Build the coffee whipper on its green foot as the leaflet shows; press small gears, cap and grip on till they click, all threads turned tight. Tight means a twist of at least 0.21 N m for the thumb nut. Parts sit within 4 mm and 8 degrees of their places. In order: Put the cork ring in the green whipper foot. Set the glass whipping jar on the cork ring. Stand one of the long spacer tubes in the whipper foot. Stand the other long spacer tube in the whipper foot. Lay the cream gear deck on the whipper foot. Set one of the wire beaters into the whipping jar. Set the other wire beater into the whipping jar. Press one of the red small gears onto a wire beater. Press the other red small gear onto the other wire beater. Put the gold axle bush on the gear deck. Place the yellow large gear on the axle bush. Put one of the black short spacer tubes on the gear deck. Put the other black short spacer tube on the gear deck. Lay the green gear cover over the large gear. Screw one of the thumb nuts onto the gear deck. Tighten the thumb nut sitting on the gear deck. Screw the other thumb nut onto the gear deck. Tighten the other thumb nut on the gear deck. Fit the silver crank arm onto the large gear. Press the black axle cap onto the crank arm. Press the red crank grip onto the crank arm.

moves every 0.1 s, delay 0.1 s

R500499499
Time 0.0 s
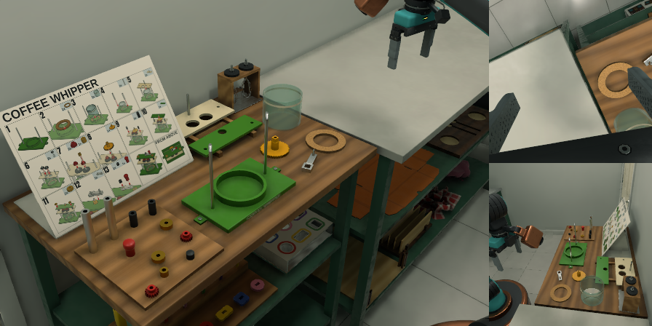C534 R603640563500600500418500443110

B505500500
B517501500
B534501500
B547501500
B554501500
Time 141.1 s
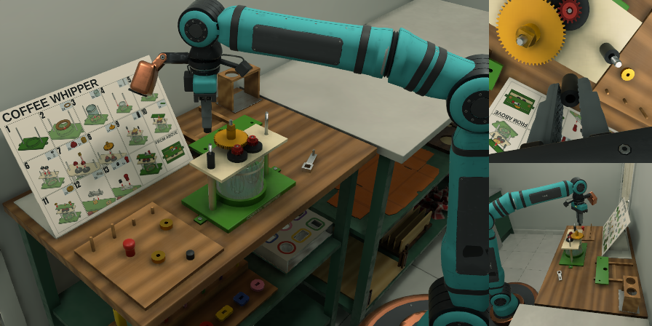C534 R485653518500600499502499400017

R560489537
R560494537
R556499535
R549502530
R537505522
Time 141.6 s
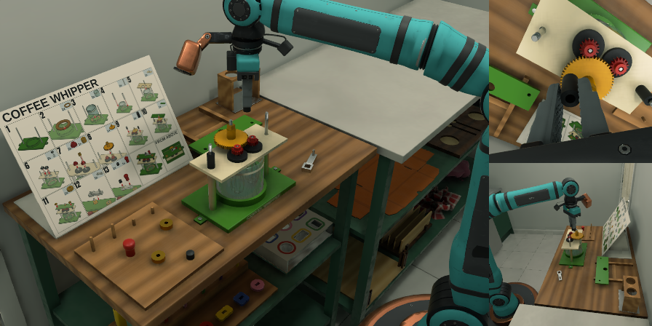C534 R507650532500600499502499400017

R525506515
R514505508
R507503504
hold
hold
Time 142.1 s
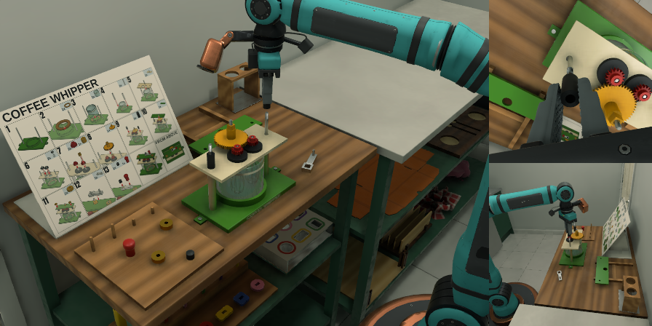C534 R515652537500600500502500400017

hold
R501501499
R501503499
R501507499
R501510499
R501515499
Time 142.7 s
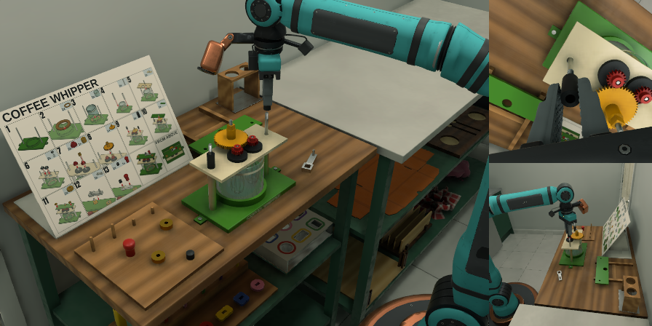C534 R515654537500600500502500400017

R501519499
R502524500
R502526500
R502528500
R501528499
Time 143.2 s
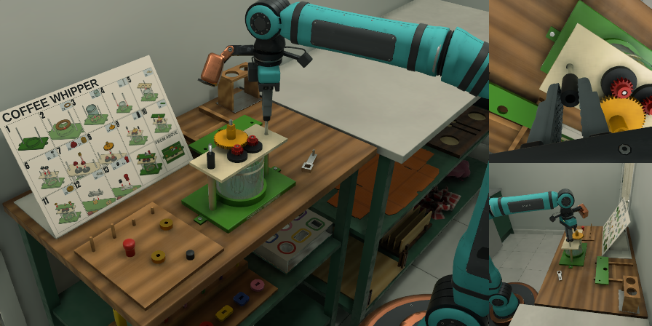C534 R515662537500600500502500400017

R501524499
R501518500
R502511500
hold
hold
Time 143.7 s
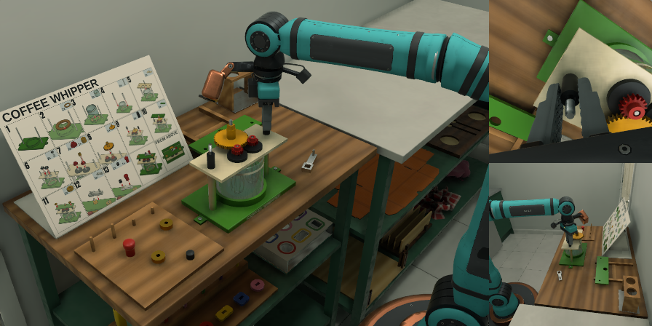C534 R515671537500600500502500400017

hold
R501500499500499500513
hold
hold
hold
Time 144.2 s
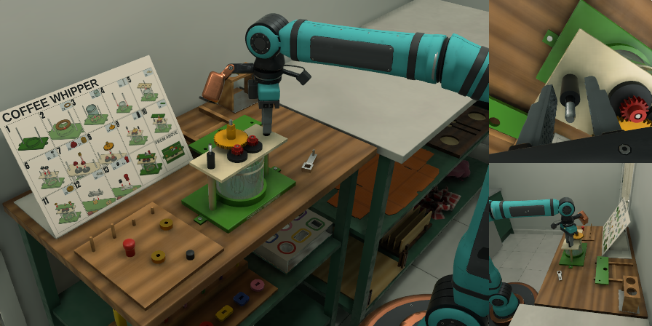C534 R515671537500600500503500400030

R501497500
R501492500
R501484500
R501470500
R501457500
R500446501
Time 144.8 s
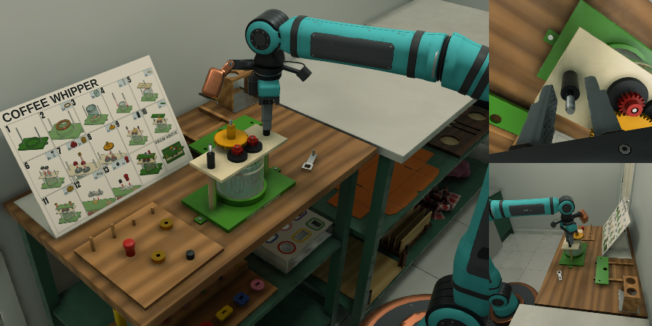C534 R515666537500600500503500400030

R498442504500498500540
R494452512500494500540
R489470521500489500540
R482495532500484500535
R477516541500480500500
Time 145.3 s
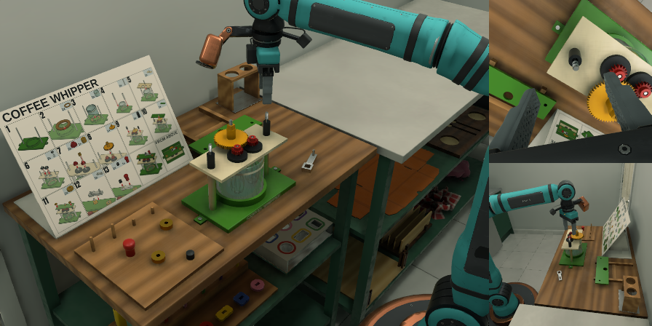C534 R513648541500600500510500400084

R475533545500477500500
R474544546500476500500
R475551545500477500500
R476556543500478500500
R477559542501479500500
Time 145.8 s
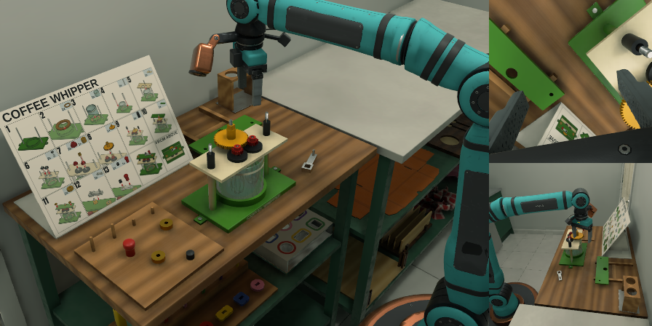C534 R503662558500600499539499408090

R477560541501479500500
R477560541501479501500
R478558540500479501500
R480554536500482501500
R484547529500485500500
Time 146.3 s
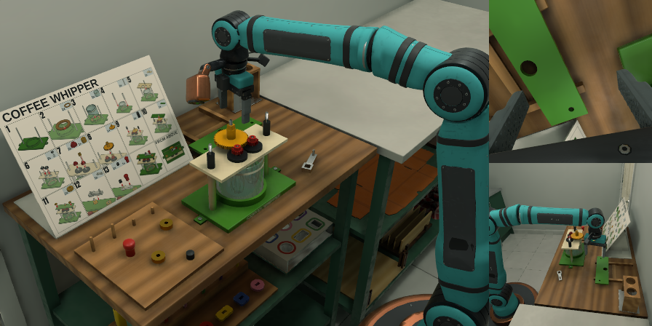C534 R494686574500600500564500423090

R489536521501490500500
R494525513501493500500
R497514506
hold
hold
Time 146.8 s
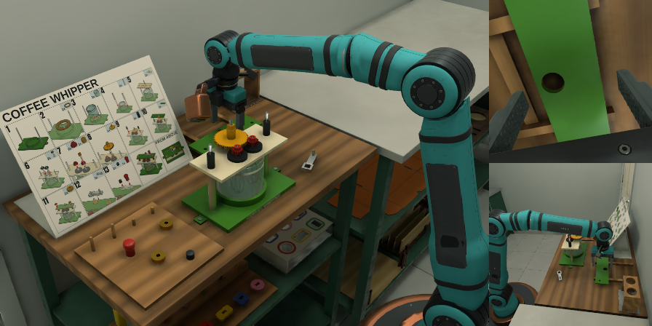C534 R490698581500600500573500431090

hold
hold
R502503501
R502507501
R502513501
R501516501
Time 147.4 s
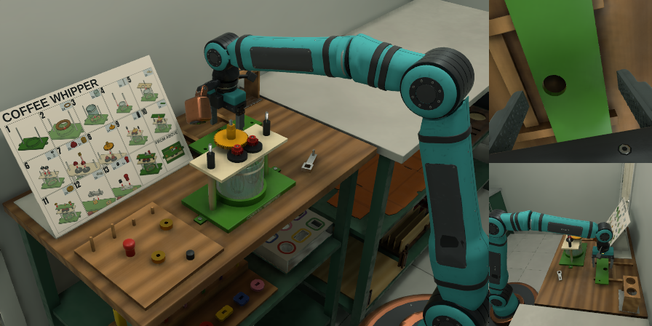C534 R490700581500600500573500431090

R501514500
R501509500
R501504500
hold
hold
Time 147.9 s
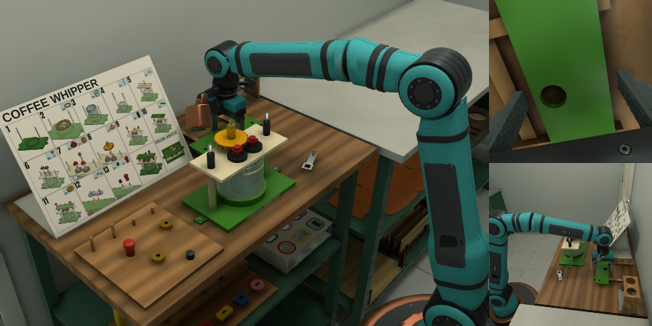C534 R490705582500600500573500431090

R501499500500500500472
hold
hold
hold
R502495499
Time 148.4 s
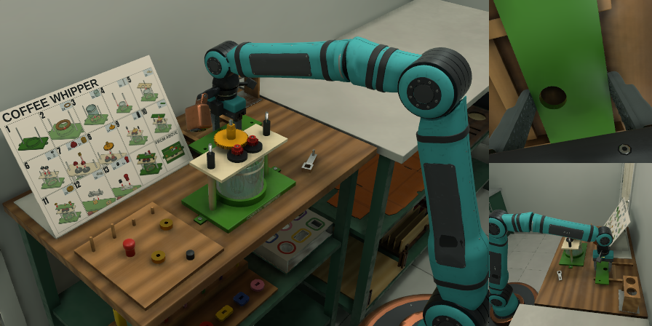C534 R490705582500600500573500431072

R502490499
R502477497
R502462495
R502447491
R503435487
R504432479
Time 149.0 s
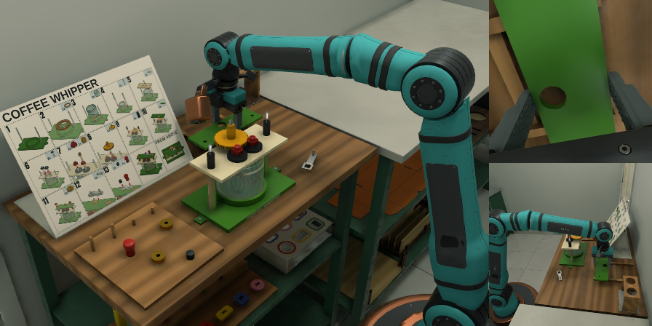C534 R490694580500600500573500431072

R506433470
R507438459
R508443449
R509448443
R510451439
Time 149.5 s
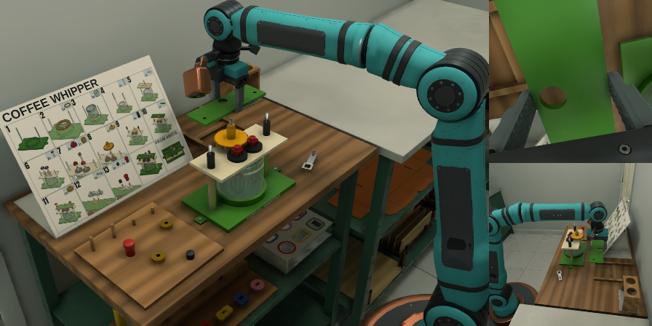C534 R491670566500600501573500431072

R510455437
R511461434
R511469432
R511479430
R511489435
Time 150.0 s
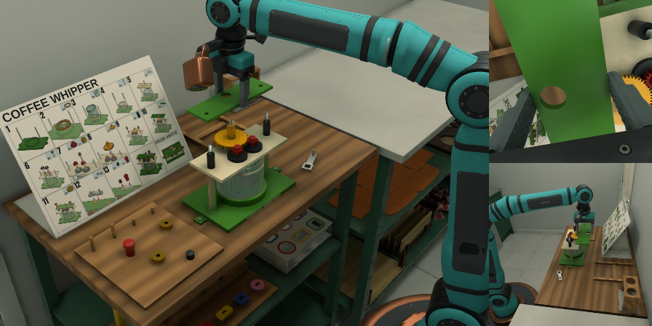C534 R494655541500600501573500431072

R509499443
R508506458
R505509473
R503508485
R502505493
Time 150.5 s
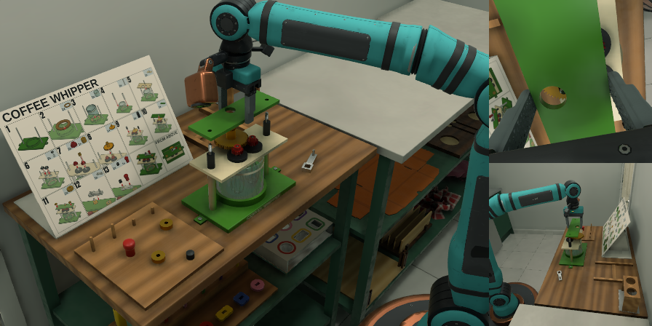C534 R497656523500600501573500431072

hold
hold
hold
hold
R501499500
R502501500
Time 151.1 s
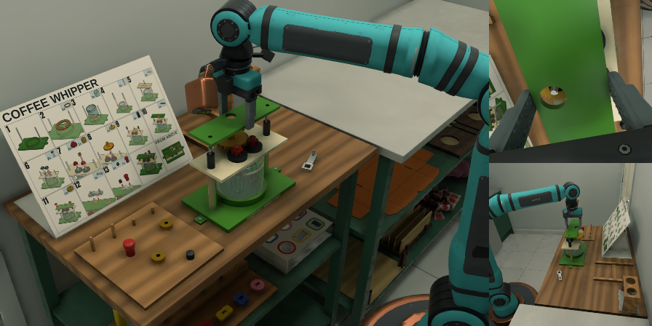C534 R497657522500600500573500431072

R502505500
R502508500
R501510499
R501511499
R502512499
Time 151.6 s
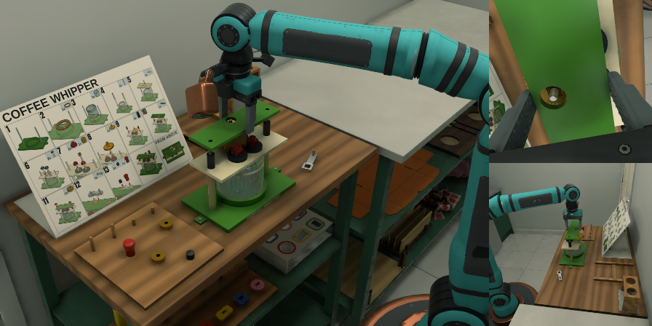C534 R497661522500600500573500431072

R502512500
R502511500
R501510500
hold
hold
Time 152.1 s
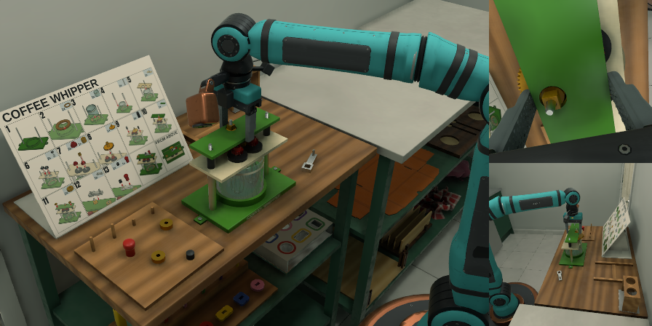C534 R497666522500600500573500431072

hold
R502498500
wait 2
R502498500499500501516
R501499500
hold
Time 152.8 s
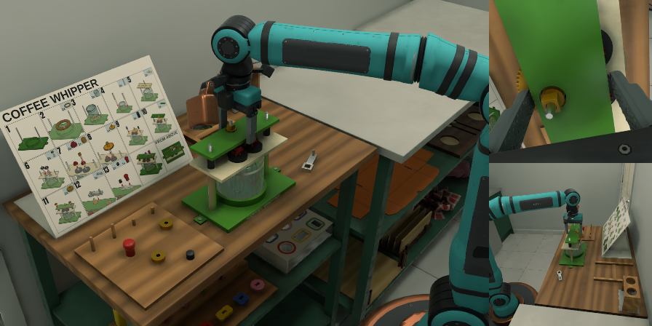C534 R497666522500600500573500431088

R501500499500500500500
hold
R502495499
R502488500
R501476500
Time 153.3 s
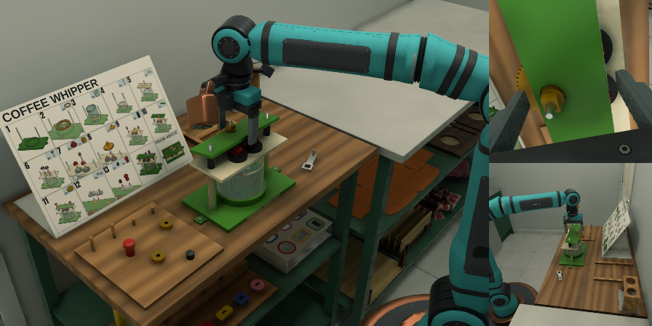C534 R497666522500600500573500431088

R501462500500500500460
R499453498500498500460
R496449495500496500469
R490457489500491500500
R483471483500486500500
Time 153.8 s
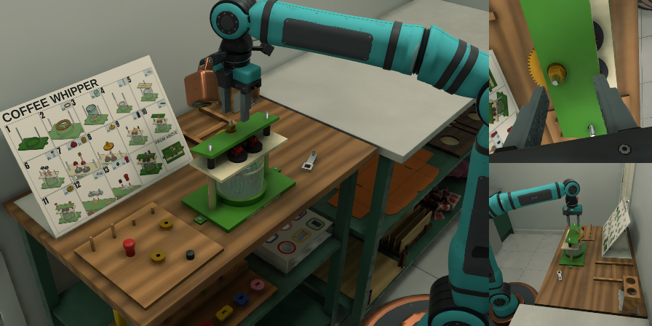C534 R496650521500600500575500434047

R476486477500481500500
R471497472500478500500
R468504470500475500500
R467507469500474500500
R467508469500474500500
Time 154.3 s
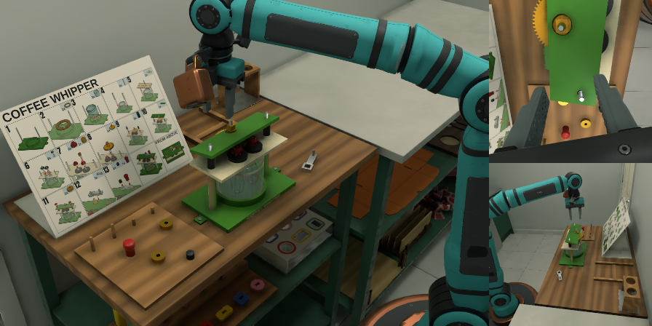C534 R484648511500600500591500458047

R467508469500474500500
R467508468500474500500
R467508468499474500500
R468511469499475501500
R469516470499476501500
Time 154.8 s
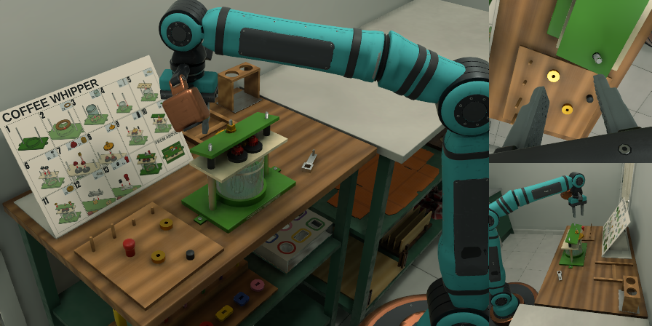C534 R471651499500600500600500492047

R473526474500478501500
R477537477500481500500
R482551482500485500500
R486562486500488500500
R489568488500491500500
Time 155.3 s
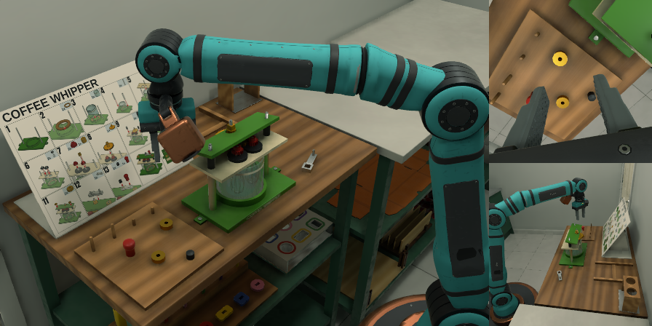C534 R461667490500600500598500517047

R490571490500492500500
R491568491499493500500
R493562492499493501500
R495549494
R498534495500497501500
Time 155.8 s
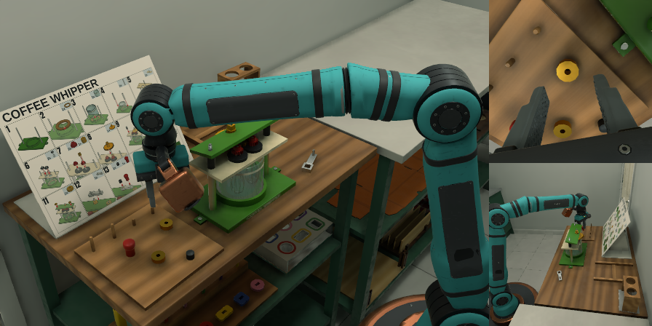C534 R457693487500600500596500527047

R499520497
R501510498500499500500
hold
hold
hold
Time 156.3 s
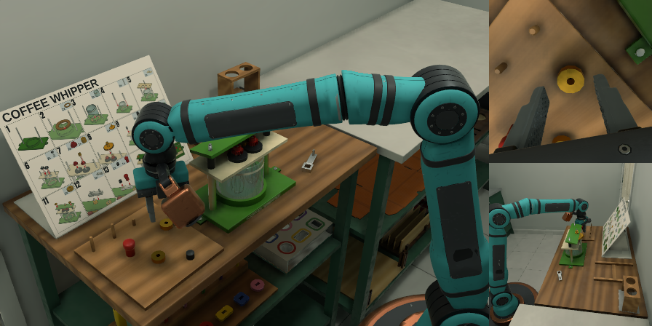C534 R457699486500600500596500528047

R501499500
R501503500
R501508500
R501514500
R501517500
R501514500
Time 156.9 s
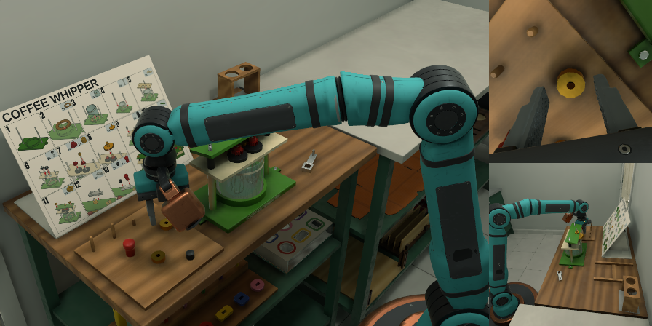C534 R457702487500600500596500528047

R501509500
R502504500
hold
hold
hold
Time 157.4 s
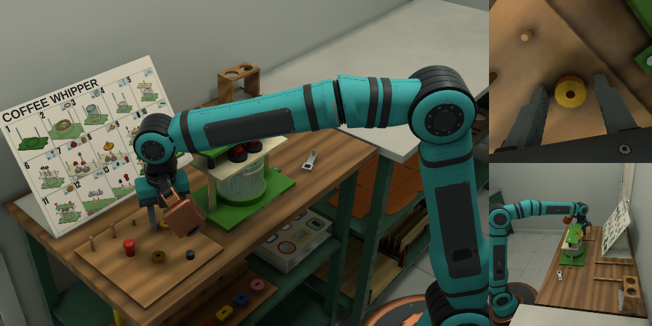C534 R457705487500600500596500528047

R501498500500500500472
hold
hold
hold
R502496500
R502490500500499500500
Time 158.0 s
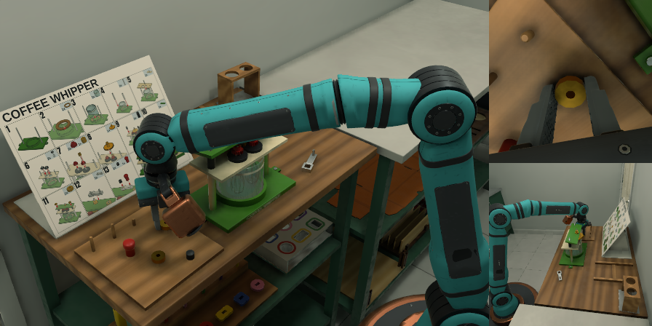C534 R457705487500600500596500528029

R504479502500497500500
R506466503500495500500
R510453505500492501500
R513442507500490501500
R516435509500488500500
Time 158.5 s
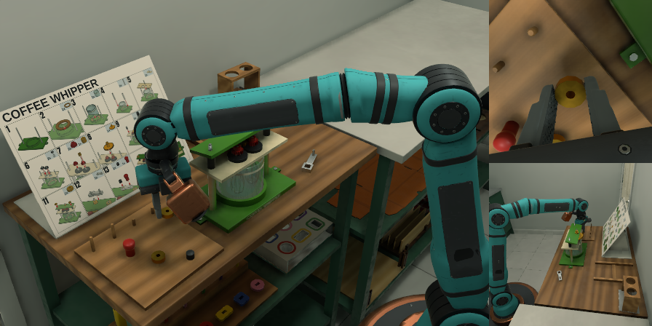C534 R459693488500600500594501535029

R518432510500486500500
R520432512501484500500
R522433513501483500500
R523439514501482500500
R524448514500481500500
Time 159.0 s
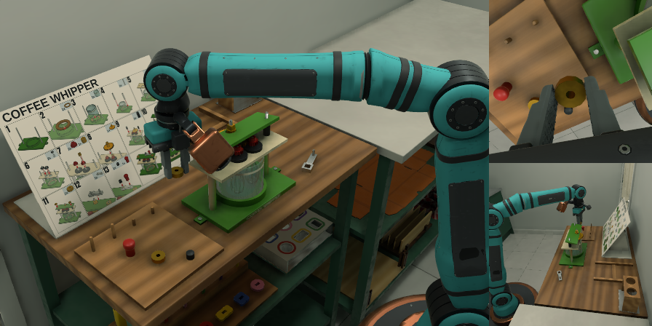C534 R466667493500600500584500554029

R525459515500479500500
R527470516500478500500
R528479516501477500500
R528486516501477500500
R527490515501479500500
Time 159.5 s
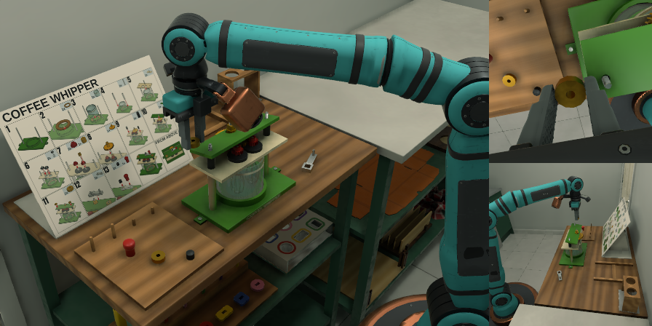C534 R476656498499600500564501577029

R523494513500482499500
R518498510500486499500
R512502506
R507503504500495500500
R504502502
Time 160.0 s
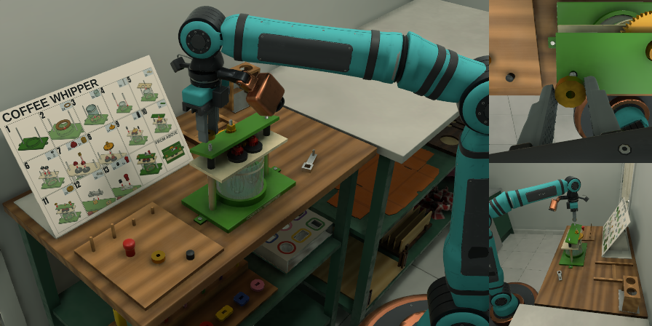C534 R482655502500600500549500587029

hold
hold
hold
R502500499
R502502499
R502506499
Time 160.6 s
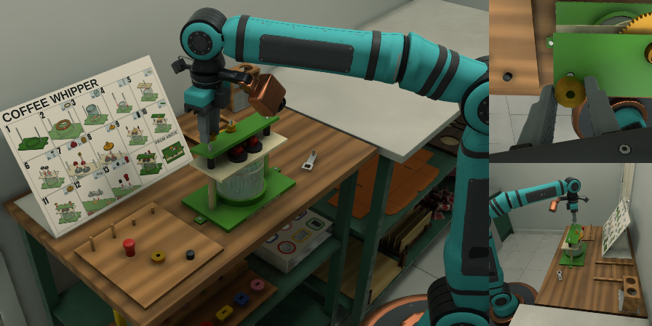C534 R482656502500600500549500587029

R502508499
R502511499
R502511499
R502511500
R502509500500504500500
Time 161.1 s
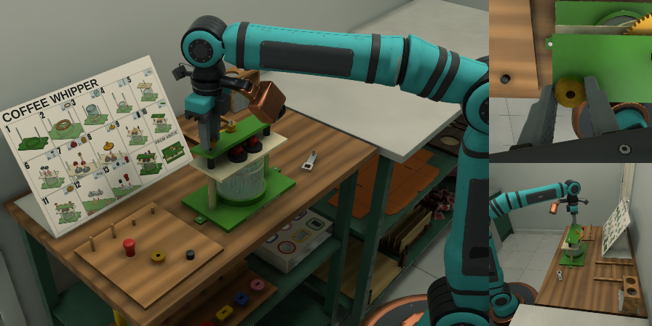C534 R483661502500600500549500587029

R502506500500522500500
R502502500500544500500
R502501500500562500500
R502501500500571500500
R502501500500574500500
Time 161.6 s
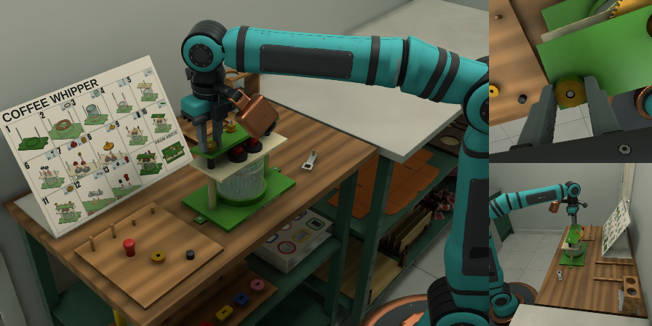C534 R482662502500600500587500550029

R502501500500575500500
R502501500500575500500
R502501500500575500500
R502501500500575500500
R502501500500576500500
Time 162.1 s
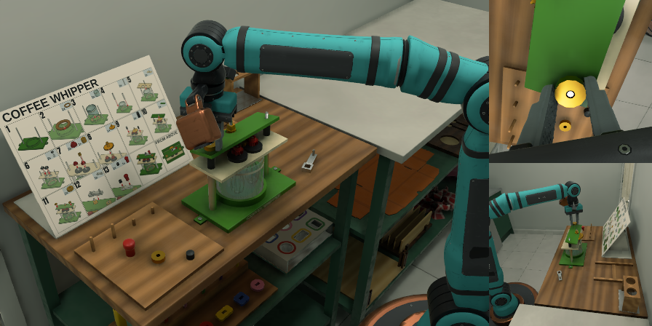C534 R482662502500600500589500453029

R502501500500576500500
R502501500500576500500
R502501500500575500500
R502500500500575500500
R502500500500575500500
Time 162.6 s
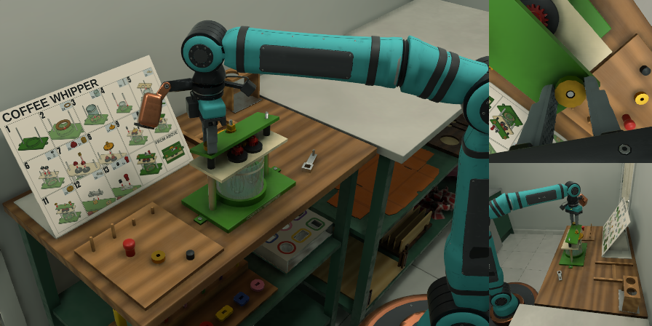C534 R482662502500600500508500400029

R502500500500576500500
R502500500500576500500
R502500500500576500500
R502500500500575500500
R502500500500575500500
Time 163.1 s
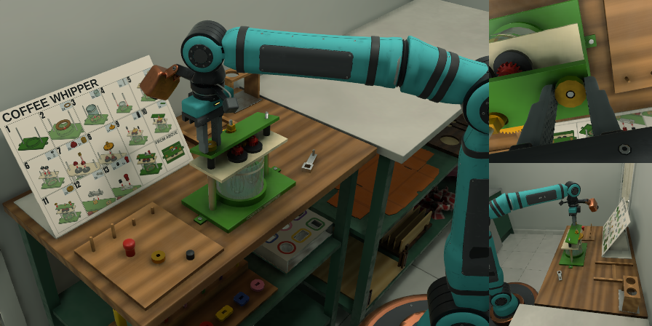C534 R482662502500600500419500441029

R502500500500575500500
R502500500500576500500
R502500500500576500500
R502500500500576500500
R502500500500575500500
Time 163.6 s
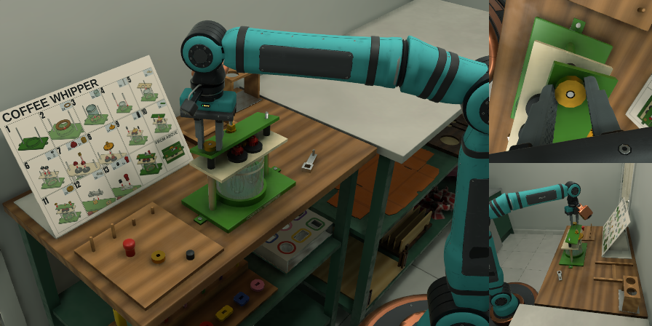C534 R482662502500600500407500537029

R502500500500575500500
R502500500500575500500
R502500500500572500500
R502500500500553500500
R502500500500531500500
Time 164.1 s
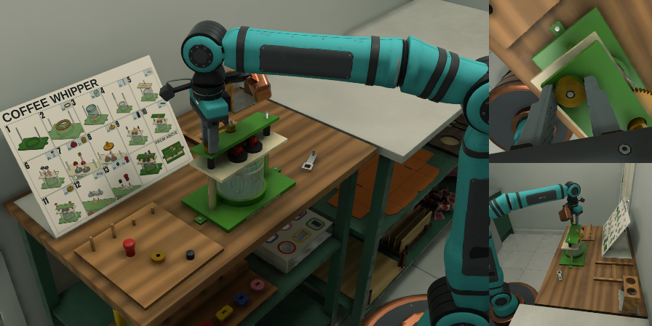C534 R482662502500600500476500597029

hold
R502500500500505500500
hold
hold
hold
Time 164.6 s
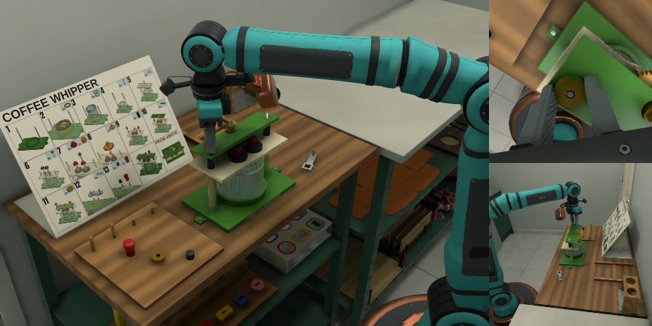C534 R482662502500600500488500599029

R502500500500500500511
hold
hold
hold
R501498499500499500500
R501499499500492500500
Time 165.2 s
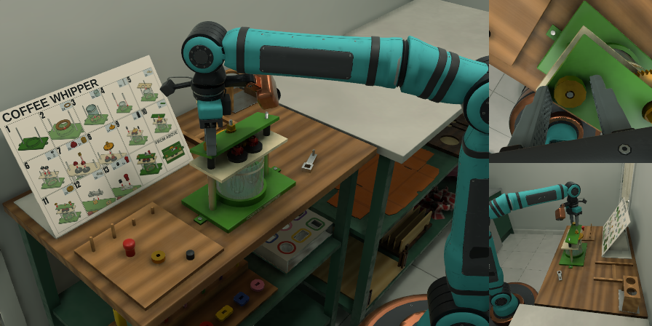C534 R483663502500600500488500599040

R501499500500482500500
R502499500500463500500
R502498500500445500500
R502498500500432501500
R501498500500427501500
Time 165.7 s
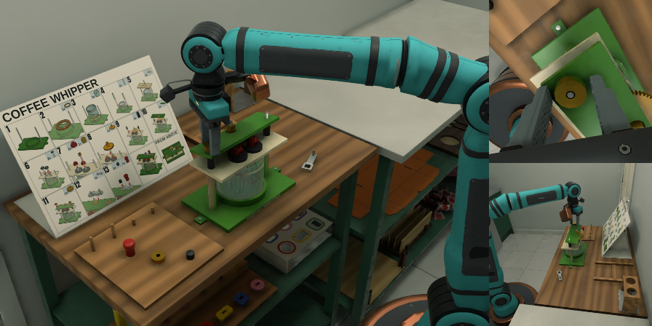C534 R483663502500600500441501581040

R501499500500425501500
R501499500501424501500
R502499499501424501500
R502498499500424501500
R502498499500424500500
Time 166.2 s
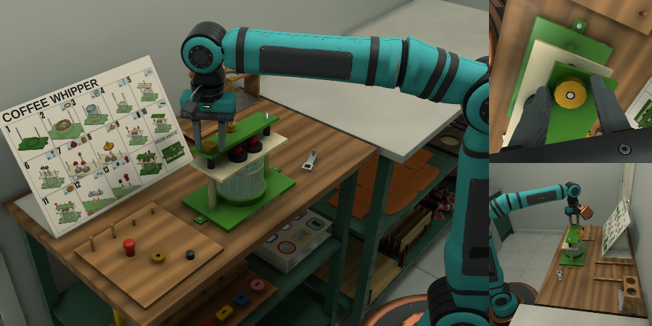C534 R483663502500600500400500492040

R501499500500424500500
R501499500500424501500
R502499500500424501500
R502498500500424501500
R502498500500424501500
